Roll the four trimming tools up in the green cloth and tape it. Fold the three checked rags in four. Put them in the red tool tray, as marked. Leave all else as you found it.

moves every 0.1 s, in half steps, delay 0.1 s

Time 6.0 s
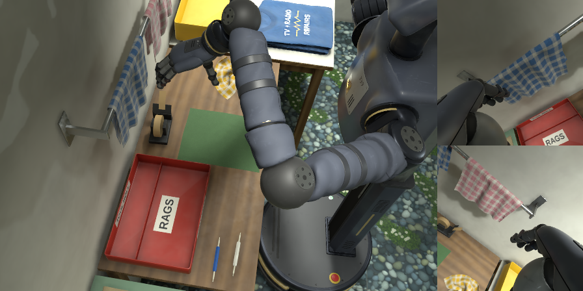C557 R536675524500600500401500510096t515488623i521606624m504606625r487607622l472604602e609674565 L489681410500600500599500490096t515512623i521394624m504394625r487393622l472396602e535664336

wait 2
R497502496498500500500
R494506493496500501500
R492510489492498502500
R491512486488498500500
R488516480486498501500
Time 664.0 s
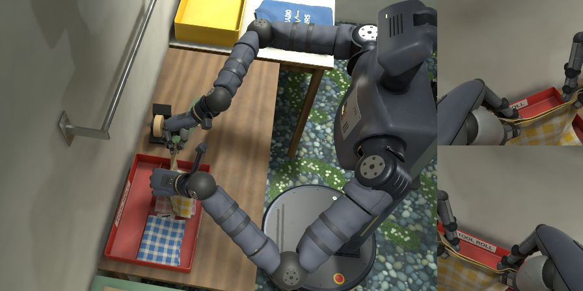C557 R474777424485592465402490516000t514537625i525548625m507550626r490543556l478542551e542737510 L470779398496592538598511485000t514461625i525450626m506448626r490457556l478458551e554768328

R490514502501500504500e500502498 L490512502501500504500
R486520503502500508500e499504496 L488518500502500508500
R484524501500500510500 L484522501502500510500
R484528501500500510500 L484526501502500510500
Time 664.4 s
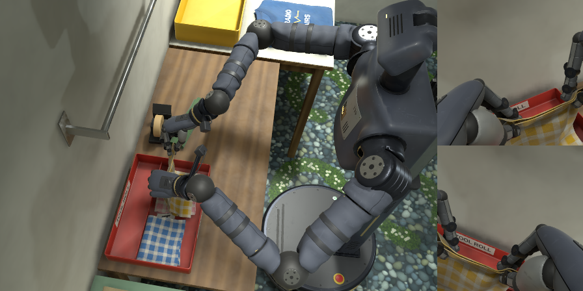C557 R471781424480592465402485515000t514537625i525548625m507550626r490543556l478542551e542739510 L467783398492592539598515485000t514461625i525450626m506448626r490457556l478458551e555770329

R486530503502500510500 L486530503500500510500
R486532503502500510500 L486530503500500510500
R488532500500500512500 L486530501502500512500
R488532500501500514500 L488532500503500514500
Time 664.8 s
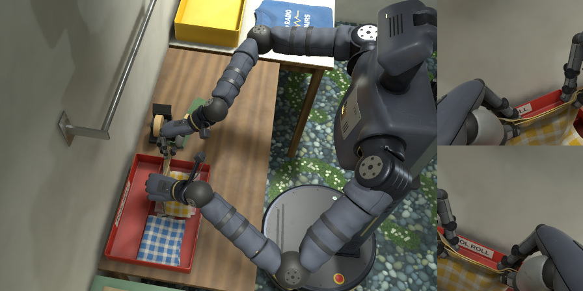C557 R468787425474591466404478515000t515537625i525548625m507550626r490543556l478542551e542742509 L464788399486591540596522485000t514461625i525450626m506448626r490457556l478458551e557773330

R492534500503500514500 L490534500503500516500
R494534501503500514500 L494534501503500514500
R498534500500500512500e507526496 L498534500502500512500
R502534500500500510500e507522496 L502532500502500510500
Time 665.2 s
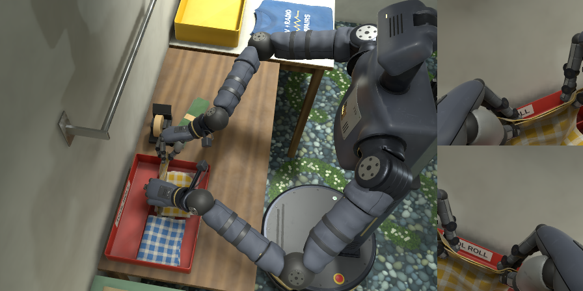C557 R466794425465588467406469515000t515537625i525548625m507550626r490543556l478542551e544749508 L462796399477588542594532485000t514461625i525450626m506448626r490457556l478458551e560777331

R510530498502500508500e505518497 L510532498
R518530498e508522498 L518532498501500504500
R522530498501500504500e508522500 L522530498501500504500
R522530498e511524502 L524528497501500504500
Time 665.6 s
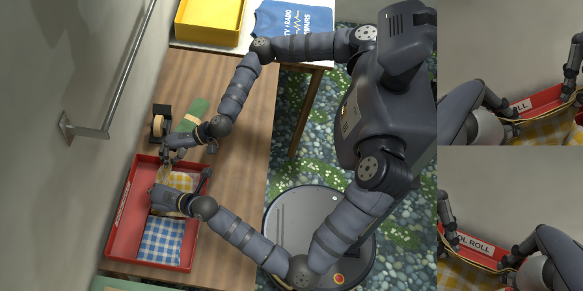C557 R468800424462587468408464514000t515537625i525548625m507550626r490543556l478542551e545753508 L464802399473586542592536485000t514461625i525450626m506448626r490457556l478458551e565780330

R522530498e510522500 L522528498
R522528498 L522530498
R520528498 L520528496500500498500
R520528498500500498500 L520530496
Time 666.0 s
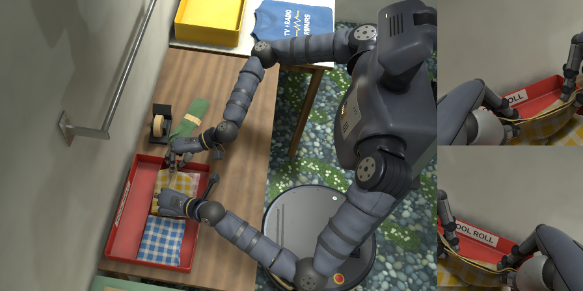C557 R473807424461586468408463514000t515537625i525548625m507550626r490543556l478542551e548759508 L469809398472586543592537485000t514461625i525450626m506448626r490457556l478458551e571783329

R520528498 L520528496500500498500
R520528498500500498500 L520528498499500496500
R520526498499500496500 L518524498
R516520497 L516522499
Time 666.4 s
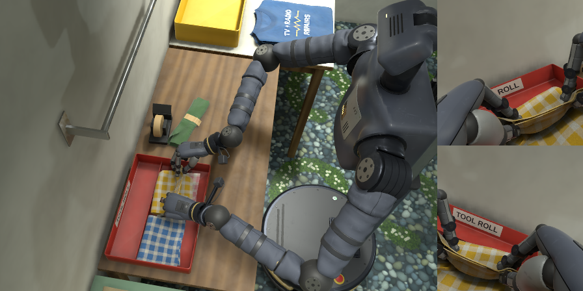C557 R477813423462587468408465515000t515537625i525548625m507550626r490543556l478542551e550762508 L473815397474587542593535485000t514461625i525450626m506448626r490457556l478458551e574785329

R512516498e500504498 L512516498
R508510498 L508508498500500498500
hold
hold
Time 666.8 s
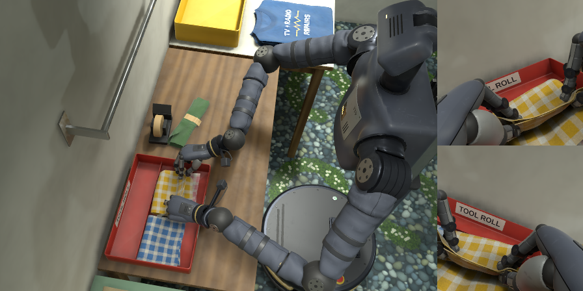C557 R479816423463587468407466515000t515537625i525548625m507550626r490543556l478542551e550763508 L475818397475587542593534485000t514461625i525450626m506448626r490457556l478458551e576786328

hold
R504500499502500498500 L506502499
R508500498 L514502499
R509500496499500496500 L516502499500500498500
R510502498 L516502497
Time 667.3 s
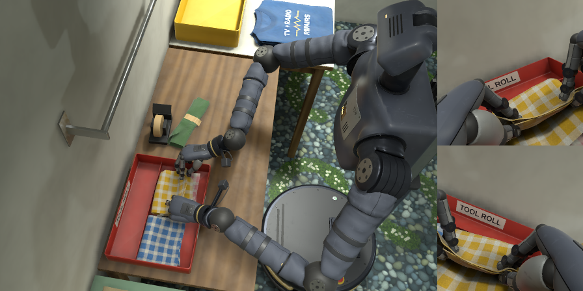C557 R480816422464588468407467515000t515537625i525548625m507550626r490543556l478542551e550763508 L477818397475587542593533485000t514461625i525450626m506448626r490457556l478458551e578786327

R506500499
hold
R500500500 L500500502
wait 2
L500500500500500498500t502485495
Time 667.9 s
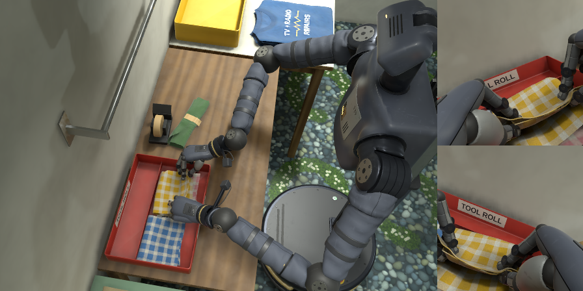C557 R481816422465588468406468515000t515537625i525548625m507550626r490543556l478542551e550763508 L478818397476588542593533485000t514461625i525450626m506448626r490457556l478458551e579786327

R500498500500500498500t501514496i497496498m499496497r500499502l500499501 Lt502488496i498505498m500505497r499501502l500501501
Rt501504498i500505500m499504499r500498507l501498505 L500498498500500498500t501498498i499496500m500498498r500501504l501501503
R500498500500500498500t501503499i500506501m499503499r500498506l501498507 L500498500500500498500t501500499m500498499r500502508l501503506
R500500500502500498500t501494499i500514500m500511500l501499506 L500498500500500498500t501508499i500486500m500491499r500501505l501502507
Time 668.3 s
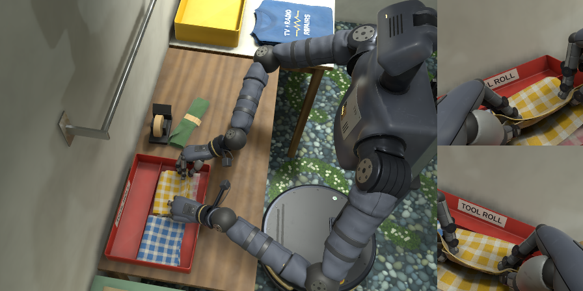C557 R481816422466588467406469515000t514537625i524549625m506553625r490541560l479540554e550763508 L478818396477588542594532485000t514460624i524448626m506446625r490458559l478459553e578786327

R500498500501500496500t501499499i500510500m500504500r500500502 L500500500500500498500t501505500i500493500m500495500
Rt501492499i499513498m500509500r500500502l500500502 L500498500499500496500t500509500i500491499m500491500r500500502
R500498500500500498500t500498500i500504500m500502500r500500502 L500498500t500504500i500498499m500496500r500500502
Rt500493500i500506500m500507500r500500502 L500498500500500498500t500506500i500495500m500494500r500500502l500500501
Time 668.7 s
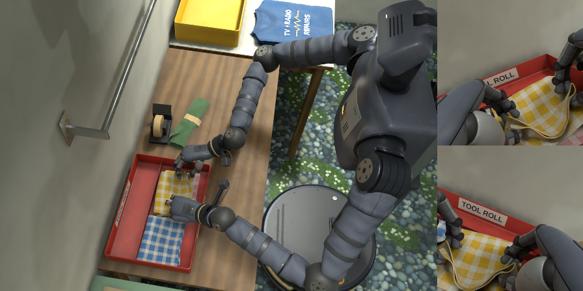C557 R481816422468589468405471515014t515533624i524562625m506561625r490541564l479539559e550763508 L479818397479589541594530485015t515468624i524438625m506438625r490459564l479461559e578785327

R498498502500500498500r500500502
R500500502499500496500t500493500i500505500m500506500 L500498498500500498500t500506500i500495500m500495500r500501501
R500500500 Lt500504500r500501501
L500500500500500498500i500498500
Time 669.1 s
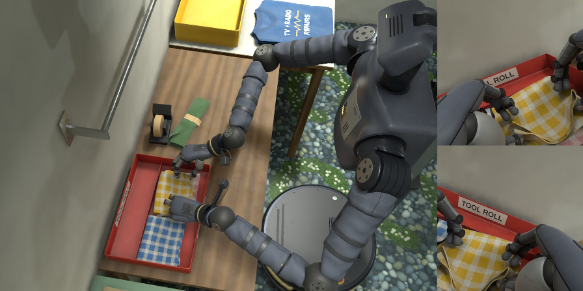C557 R481816422469589468405473515026t515526624i524567625m506567625r490540566l479539559e550762508 L478817396480589541595528485026t515474624i524433625m506432625r490459565l479461560e577785327

hold
R500498500
hold
L500498500
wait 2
L500498500
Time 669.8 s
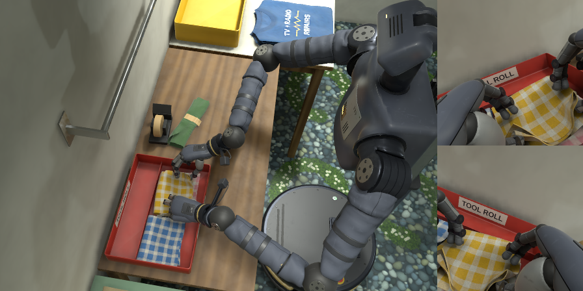C557 R481815422469589467405473515029t515525624i524569625m506569625r490540566l479539559e549762508 L479817396481589541595528485029t515475624i524431625m506431625r490460566l479461560e577785327

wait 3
R504498499i500501500m500501500 L504498499i500499500
R508494500500500498500t500498500i500502500m500502500 L510494498500500498500t500502500i500498500m500498500
R516488501497500495500 L517486494499498494500
R523480501496500493500t500497500i500502500m500503500 L523480493498498492500t500503500i500498500m500497500
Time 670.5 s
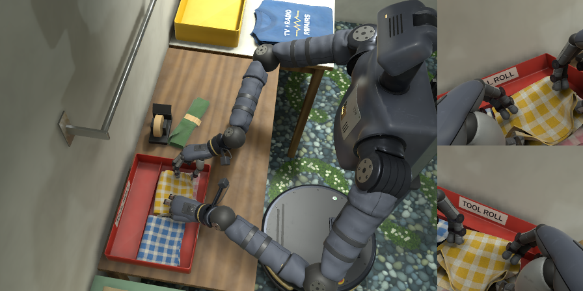C557 R482815422470590467405473515030t515524624i524569625m506569625r490540566l479539559e550762508 L479817396481589541595527485030t515476624i524430625m506431625r490460566l479461560e577785326

R526474505i500502500m500502500 L525474493499500494500
R526470509t500498500i500503500m500502500e498482521 L525468493t500503500i500497500m500498500
R527466511500498502500t500498500i500502500 L523464493i500498500
R526464515t500498500i500502500m500502500 L521464494t500502500i500497500m500498500
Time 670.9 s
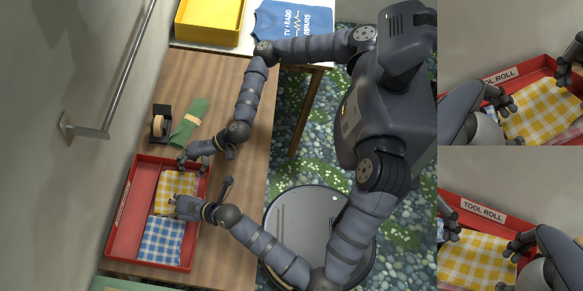C557 R487810423473590466404477515036t515522624i524572625m506572625r490540566l479539559e550760512 L484811395484590540596523485036t515478624i524428625m506428625r490460566l479461560e579782322

R524466518501498504500 L518466496
R523468522t500498500i500501500m500502500 L514468497500500502500t500502500i500498500m500497500e503482483
R523470522502498502500 L512468498498502502500m500498500e499482484
R523470522i500501500 L512470500t501503500i500498500m500498500
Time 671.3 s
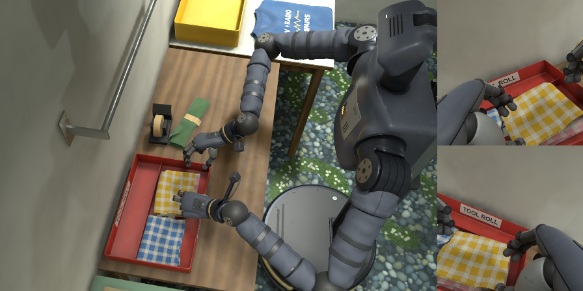C557 R493803427471589466404474514040t515520624i524574625m506574625r490540566l479539559e551757518 L488804394484590540596524485040t514480624i524425625m506426625r490460566l479461560e580780319

R523472522502500502500 L510472500496502501500
R521472524502500502500m500501500 L510472500496502501500t500502500i500498500m500498500
R522472526502500502500 L510472500496502501500
R522472526502498502500t501499500i500501500e508478529 L510472500496502501500t500502500i500498500m500498500
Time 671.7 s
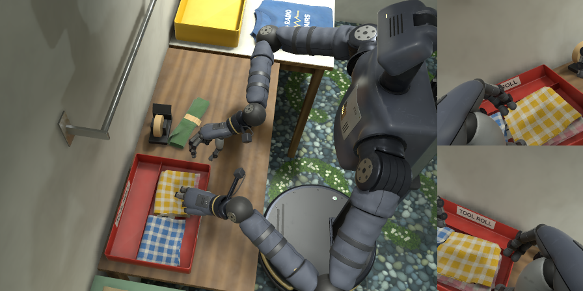C557 R497796432470590468405473513041t514519624i524575626m506575625r490540566l479539559e553754523 L491798393483591538595525483045t515483624i524423625m506423625r490460566l479461560e580777317

R522474528e508474527 L508474500496502503500
R521474530502500502500t500499500m500501500e512480530 L508476500496502501500t500502500i500498500m500498500
R521476532504500501500 L508476500496502501500
R521476534t500499500i500501500 L506476501496502501500t500502500i500498500m500498500
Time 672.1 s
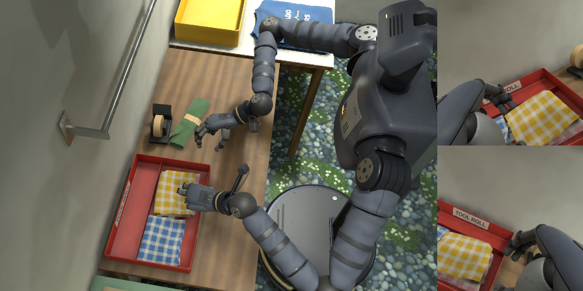C557 R502791438469590469405472512043t515518624i524576626m506576625r490540566l479539559e555750530 L492793393483592536595525481049t515485624i524421625m506421625r490460566l479461560e579775315

R521478534502500502500 L506478501
R520478537502498502500t500499500i500501500m500501500 L506478501496502501500t500503500i500498500m500498500
R520478539 L504480501496502503500
R520480539502500500500t500499500i500501500e524476536 L502482502496502503500i500498500m500498500
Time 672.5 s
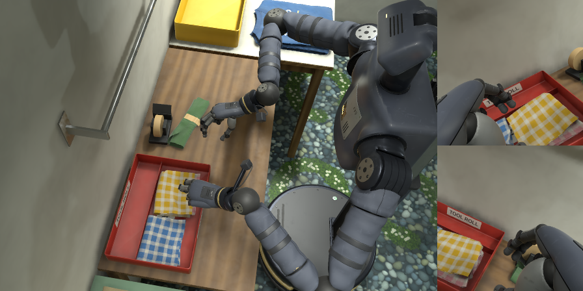C557 R506786445468590471405470511045t515517624i524577626m506577625r490540566l479539559e559747537 L494788393483593534595525480053t515487624i524419625m506419625r490460566l479461560e577773314

R517484535502500502500 L502484502496502501500
R515486532 L502486502t500501500
R511492522
R507494515502500500500 L500496500
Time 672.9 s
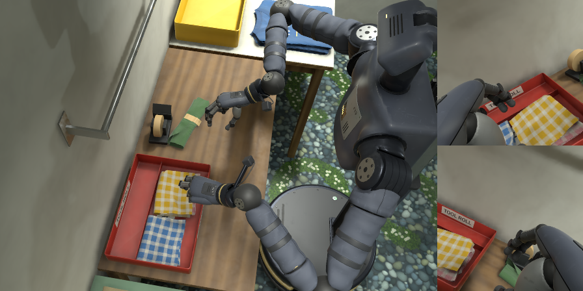C557 R510782454468590472405469510046t515516624i524577626m506578625r490540566l479539559e566742545 L494784393482593532594526478057t515489624i524417625m506417625r490460566l479461560e576772314

hold
hold
hold
hold
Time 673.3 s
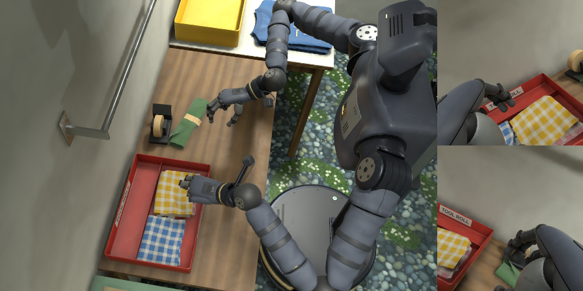C557 R511781455468591472405469510046t515516624i524577626m506578625r490540566l479539559e566742546 L494784393482593532594526478057t515489624i524417625m506417625r490460566l479461560e575772314

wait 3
Lt500501500i500498500
L500500500498502500500t500506501i499493501m500496500r500501505l501500501
Lt500514501i498487501m499488501r499499525l501503513
L500500500500500500500t500519499i498481499m498481500r497474550l499491537
Lt500516498i498488499m498482500r497446548l495458546
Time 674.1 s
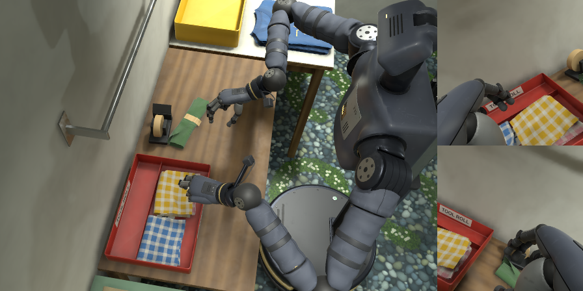C557 R511781455468591472405469510046t515516624i524577626m506578625r490540566l479539559e566742546 L494784393482593531594526477077t515499625i523406626m506409626r490462583l480464569e575772314

Li499491498m499488499r498437527l491438529
Ll492448505
Lr501484498l498472493
Lr500494499l501489495
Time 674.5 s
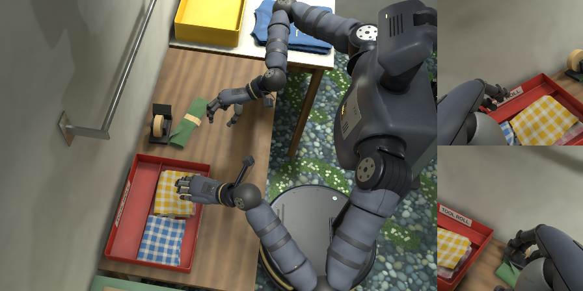C557 R511781455468591472405469510046t515516624i524577626m506578625r490540566l479539559e566742546 L494784393482593531594526477096t515512623i521395624m504394625r487399623l471406607e575772314

R501500506 L501500504
R505500513500498500500 L502500512r500498500
R512498528500496502500 L505498524498500500500i500501500m500501500r500501500
R518496547502492502500 L508500537496500499500
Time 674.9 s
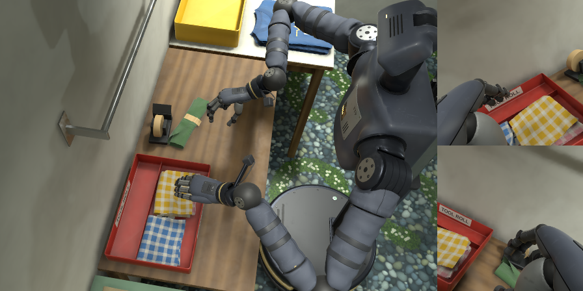C557 R511781456468591472405469510046t515516624i524577626m506578625r490540566l479539559e567742547 L494784394482593531594526477096t515512623i521394624m504394625r487393622l472396602e575772315

R524496567504490501500e572470555 L513500553494500499500t501499500i500501500m500502500l500501501
R528496578504490501500e590464559 L515500562494500499500
R531496581502488502500e608466560 L514500569493500497500t500499500i500501500r500501500
R531498579502488502500e613466552 L514502569493500497500i500501501
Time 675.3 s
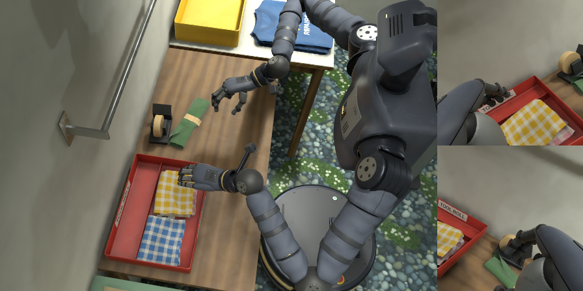C557 R517781471469591473405468502046t515516624i524577626m506578625r490540566l479539559e588735561 L497784406483595527594524476096t515511623i521396624m504395625r487394622l472397603e567778326

R529498580504488501500 L514502569494500499500t500499501m500501500r500502500l500501500
R526498578504488501500 L514504571494500499500
R526500578505488503500 L514504571493500497500t500498501i500502501m500502500
R524500579504488501500 L515504572491502498500r500501500l499498499
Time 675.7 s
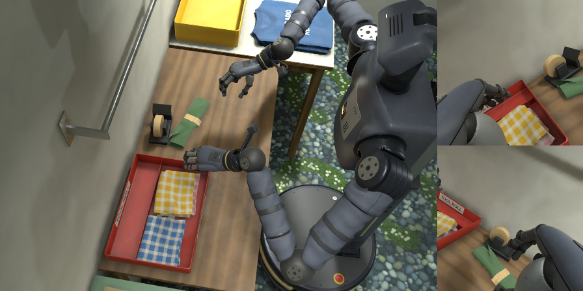C557 R522780486470591472406467493046t515516624i524577626m506578625r490540566l479539559e605730566 L500785419484596523594522475096t515510624i521396625m504396625r487396622l473400605e561782336

R524500577504488501500 L515504572491502498500i500502500m500502500r500501500l499498499
R522500575502488502500 L515506572493500497500t500499500
R520502569502486502500 L514504571496500499500t500498500i500498499r500501500
R517500564504488501500 L513504565496500499500t500493501i500498499m500502500e478498560
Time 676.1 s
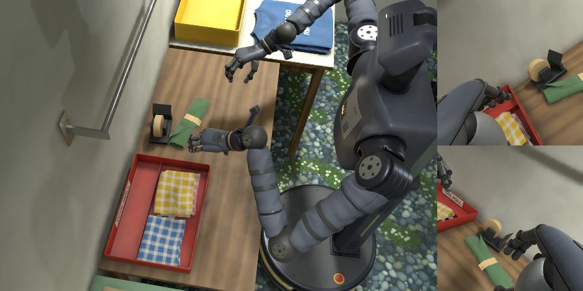C557 R528781504471592472407466483046t515516624i524577626m506578625r490540566l479539559e629724567 L503786436486597518595518474093t515508624i521402627m504398625r487398622l472401605e554784356

R514500558504488501500 L512506559493502497500t500499500i500496499m500501500r500502500l500499500
R512504551504488501500 L511508553495502497500t500495501i500497499m500502500
R509506545504490501500 L508508549495502497500t500502500i500494498m500501500
R511506543504490501500 L507508545495500497500i500498499l500499500
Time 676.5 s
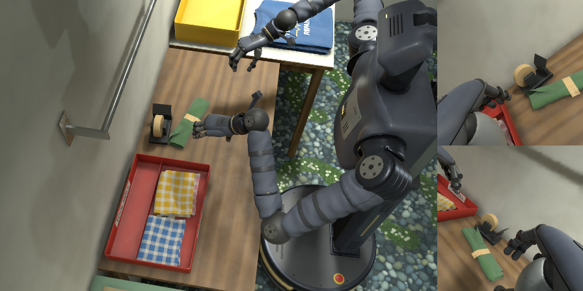C557 R530781515473592472409466475046t515516624i524577626m506578625r490540566l479539559e634721566 L506787447488598514595516472089t515504625i521400626m504400625r488399622l472400605e551783364

R512508551504488501500 L511510553495500497500i500501499r500501500l500500501
R514512560505484503500 L514514567493502497500i500502500m500501500r500500499l500499500
R516514566505482503500 L516520578493502495500t500499500r500501500l500501500
R516516568505482503500e516522497 L517522582493502495500t500493501i500503501m500503500r500502500l500501501e492482569
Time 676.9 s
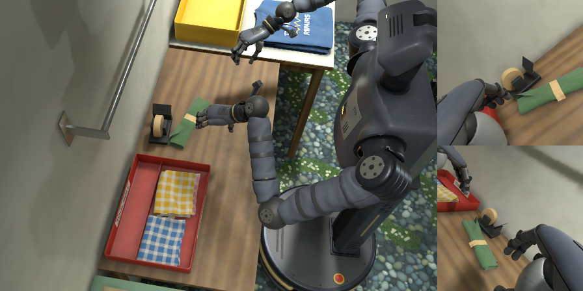C557 R533783526474593473412466467046t515516624i524577626m506578625r490540566l479539559e639721565 L508790459490599510595512471091t515506625i521400625m504400625r488400622l472401605e549783376

R516520566505484503500 L517524582493502495500t500499500m500501500e480466561
R513522565505484503500 L516524580493502495500t500496501i500505501m500502501e473456559
R512522561504484501500 L516524576493502497500t500502500i500499500e475452556
R509518553504486501500 L512522569495502497500t500496500i500501500m500502500e478450551
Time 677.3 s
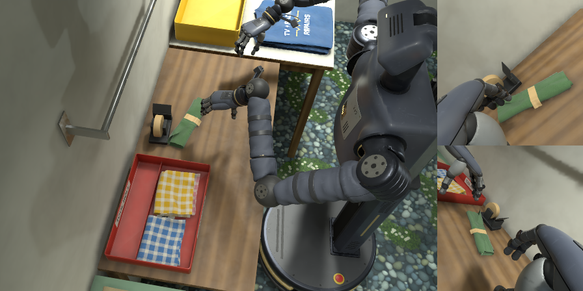C557 R537787542475593473418465454046t515516624i524577626m506578625r490540566l479539559e640725565 L512795478495600504595506469084t515502626i521404626m504403626r488402622l472402605e545774393

R506516540504490501500 L509516553497502496500t500492501i500503501m500503500e484458540
R505510525502492502500 L507510533t500491501i500505501e491474526
R502506512502496500500 L505504515500500498500t500506499i500497499m500498500e495486515
R501500504 L501500504500500500500t500505499i500497499m500499500
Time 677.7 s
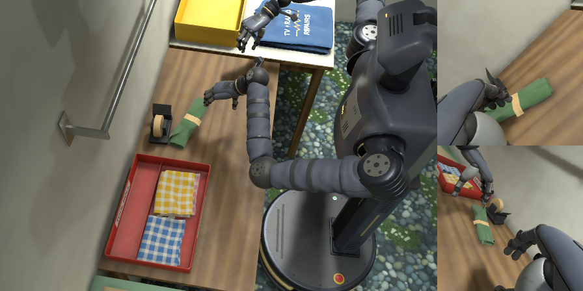C557 R538790550476593473422465448046t515516624i524577626m506578625r490540566l479539559e638725565 L514799488496600501595504468075t515496626i521406627m504405626r488402622l472402605e543768399

Lt500499500i500500499m499500500
L502500500t500492501i500504501m500502500
Lt500492501m500502500
Lt500507498i500497499m500498499
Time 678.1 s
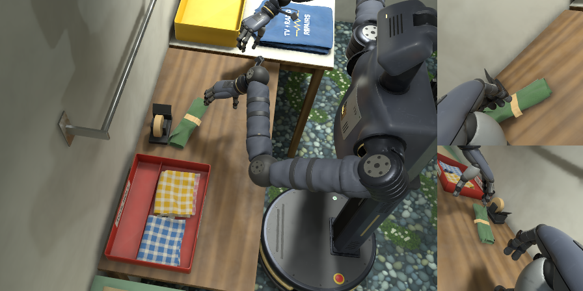C557 R538790550476593473422465447046t515516624i524578626m506578625r490540566l479539559e638726565 L514799489496600501595504468076t515496626i521406626m504405626r488402622l472402605e542767400

Lm500497500 B502500500
B511500500
Lm500499500 B526500500
B540500500
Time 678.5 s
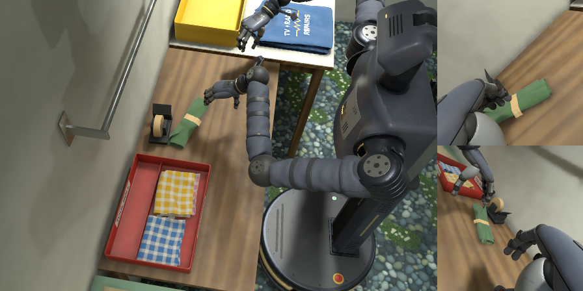C557 R537790550476593473422465448046t515516624i524577626m506578625r490540566l479539559e637726565 L513798489496600501595504468085t515502624i521403625m504403625r488402622l472402605e541767400

B548500500
B547500500
B537500499
B520500499
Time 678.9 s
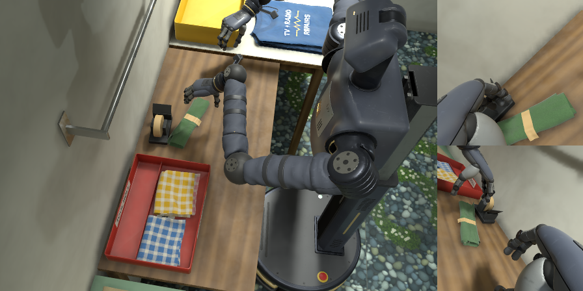C557 R517791553477594473422466448046t515516624i524578626m506578625r490540566l479539559e618726567 L493799491496600501595504468086t515503624i521403625m504403625r488402622l472402605e522767402

hold
hold
hold
hold
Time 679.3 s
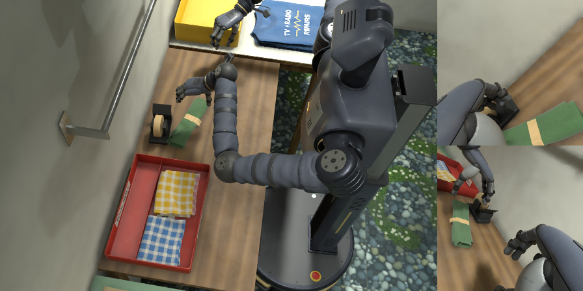C557 R514790553476593473422465448046t515516624i524578626m506578625r490540566l479539559e614726568 L489799491496600501594504468086t515503624i521403625m504403625r488402622l472402605e517767403

hold
hold
hold
L502502502i500501500m500501500r500501500l500501500
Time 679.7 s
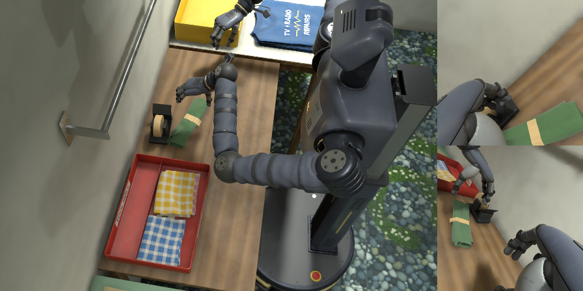C557 R513791553477594473422466448046t515516624i524578626m506578625r490540566l479539559e614726568 L489799491496600501595504468086t515503624i521403625m504403625r488402622l472402605e517767403

L495530515500506498500e495488505
L491558526499512496500t500499500r500501500l500501500e489478508
L489572525497514495500r500501500l500502501e488474509
L493574518499512494500e497490507
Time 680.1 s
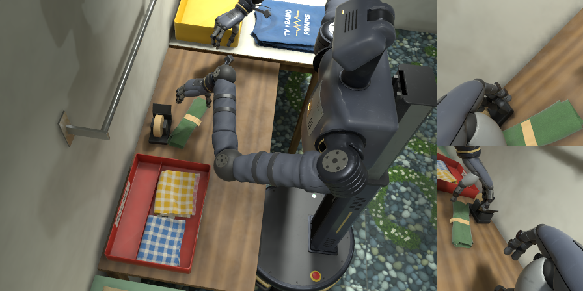C557 R513790553476593473422466448046t515516624i524577626m506578625r490540566l479539559e614726568 L488807495498600501593502462084t515503624i521404625m504404625r488403622l472403606e516764404

L497574507500508498500e509512504
L502572500e517524503
L500546500
L500516500
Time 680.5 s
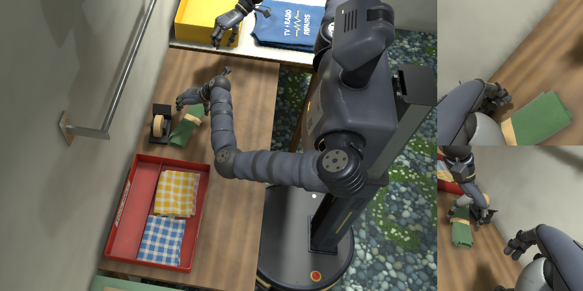C557 R513790553476593473422465448046t515516624i524578626m506578625r490540566l479539559e614725568 L488822496500600499591500458084t515502624i521404625m504404625r488403622l472405607e518766405

hold
hold
hold
hold
L500502500
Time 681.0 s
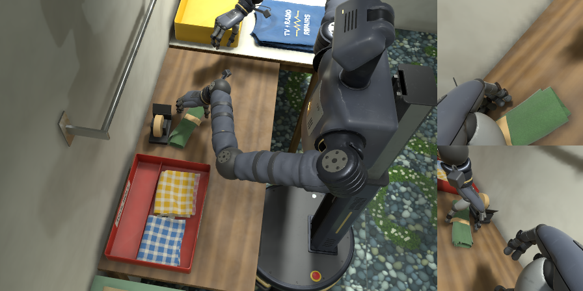C557 R513790553476593473422466448046t515516624i524578626m506578625r490540566l479539559e614725568 L488823497500600500591500458084t515502624i521404625m504404625r488403622l472405607e518767405

L498506500
L498508500
L500508500
L500508500
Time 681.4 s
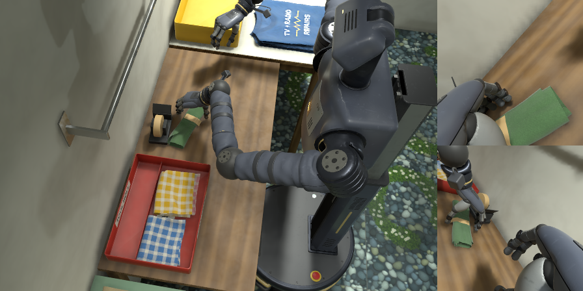C557 R513790553476593473422465448046t515516624i524578626m506578625r490540566l479539559e614725568 L487824497500600500591500458084t515502624i521404625m504404625r488403622l472405607e519767406

L500510500
L500510500502500498500
L500510500
L500506498
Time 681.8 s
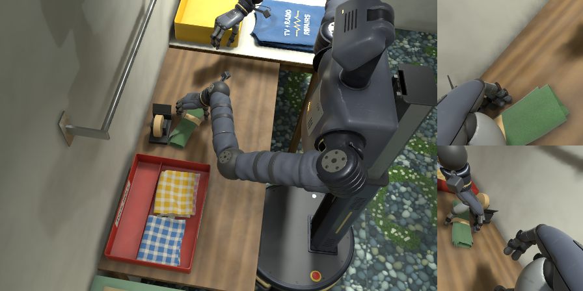C557 R513790553476593473422465448046t515516624i524578626m506578625r490540566l479539559e614725568 L487826497501600500591500458084t515502624i521404625m504404625r488403622l472405607e519768406

hold
L500500500
hold
L500500500
Lt500496500i500503500m500501500r500502500
Lt500491501i500505501m500502500
Lt500498500i500502500m500501500r500503500l500501501
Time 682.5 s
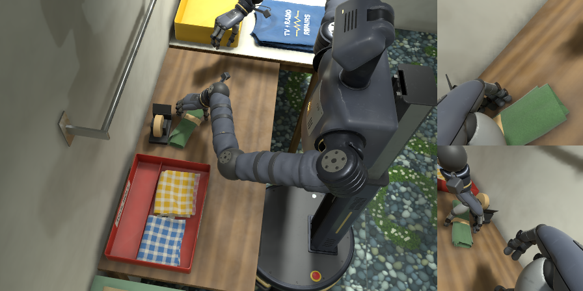C557 R513790553476593473422465448046t515516624i524578626m506578625r490540566l479539559e614725568 L487827497501600501591500458080t515500624i521406625m504404625r488404622l472405607e519768406

Lt500495500i500504500m500503500
Lt499500500i500502500m500503500r500503500l500503501
Lt500497500m500501500r500503500
Lt500493500i500503500m500502500r500504500l500503501
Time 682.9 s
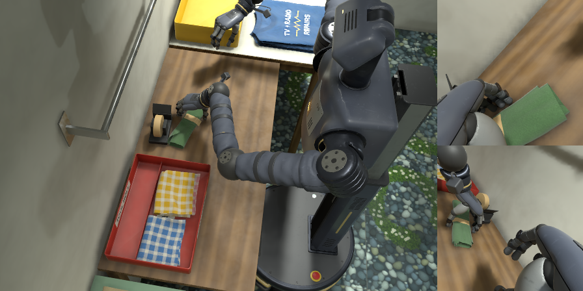C557 R513790553476593473422465448046t515516624i524578626m506578625r490540566l479539559e614725568 L487827497501600501591500458073t515496625i521409625m504407625r488408622l472407608e519768406

Lt500500499i500501500m500501500
Lt500496500i500503500m500503500
Lt500503500i500501500m500503500
Lt500499500i501500500m500501500r500502500l500502501
Lt500495500i500502500m500501500
